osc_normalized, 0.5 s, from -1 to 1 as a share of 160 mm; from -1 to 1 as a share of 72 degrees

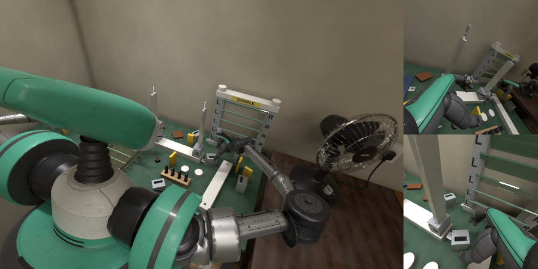R 598 -163 87, -5 43 -90, 99 13 1, 70, tips 15 4 125, 24 89 125, 6 89 125, -10 40 66, -21 40 59. L 478 149 189, 0 -91 -41, -100 0 -1, 65, tips 15 -7 124, 24 -87 125, 6 -87 125, -10 -40 66, -22 -39 59. Base. Camera -83 -297 721, 75 25 -62, 39 -92 10

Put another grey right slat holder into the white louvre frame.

[-0.075, 0.005, 0.021, 0.007, 0.004, -0.278, -0.45, 0.000, 0.000, 0.000, 0.000, 0.000, 0.000, 0.000, 0.000, 0.000, 0.000, 0.000, 0.000, 0.000, 0.000, 0.000, 0.000, 0.000, 0.000, 0.000, 0.000, 0.000, -0.35, 0.000, 0.000, 0.000, 0.000, 0.000, 0.000, 0.000, 0.000, 0.000, 0.000, 0.000, 0.000, 0.000, 0.000, 0.000, 0.000, 0.000, 0.000]
